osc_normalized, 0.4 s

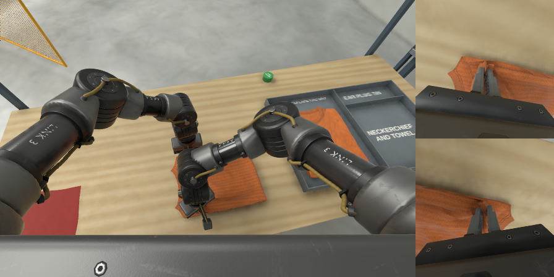R 297 33 36, 0 0 -100, -59 80 0, 12. L 512 77 36, 0 0 -100, 22 -98 0, 7. Base. Head 0 58. Camera 119 -1 797, 53 0 -85, 0 -100 0

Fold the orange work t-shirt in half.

[-0.005, 0.021, 0.017, 0.002, -0.014, -0.087, 0.34, -0.005, 0.022, 0.011, -0.009, 0.000, -0.001, 0.29, 0.000, 0.000, 0.000, 0.000, 0.000]
